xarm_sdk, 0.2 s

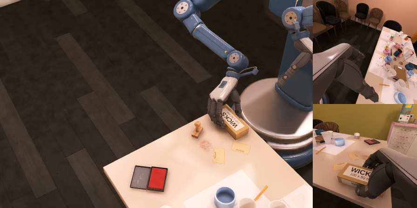R 634 176 33, 15 52 -84, 99 -5 15, 71, tips 22 16 176, 30 109 178, 6 108 178, -18 106 173, -39 110 155. L 535 428 369, 65 24 -72, 52 -83 19, 136, tips 21 15 175, 30 -148 177, 6 -149 178, -18 -150 173, -40 -147 146. Camera 1569 1047 1508, -36 -58 -73, -82 57 -5
right.set_servo_cartesian([633.8, 175.6, 33.3, 170.0, -31.4, 92.6])
right.set_gripper_position(443)
right.move_thumb(21.5, 16.3, 176.3)
right.move_index(29.7, 109.3, 177.8)
right.move_middle(5.5, 107.8, 178.0)
right.move_ring(-17.5, 106.2, 172.9)
right.move_little(-38.7, 110.4, 155.0)
left.set_servo_cartesian([535.0, 428.1, 368.9, 165.4, -41.8, 41.7])
left.set_gripper_position(850)
left.move_thumb(21.3, 15.4, 175.3)
left.move_index(29.9, -148.4, 177.0)
left.move_middle(5.7, -149.0, 177.9)
left.move_ring(-17.8, -149.9, 172.6)
left.move_little(-39.9, -147.0, 145.9)

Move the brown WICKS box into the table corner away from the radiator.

right.set_servo_cartesian([633.9, 175.0, 32.9, 170.2, -31.3, 92.4])
right.set_gripper_position(465)
right.move_thumb(21.7, 14.2, 176.4)
right.move_index(29.8, 111.3, 177.9)
right.move_middle(5.5, 108.8, 178.0)
right.move_ring(-17.5, 108.4, 172.9)
right.move_little(-38.7, 112.4, 155.0)
left.set_servo_cartesian([535.1, 428.3, 368.7, 165.4, -41.8, 41.8])
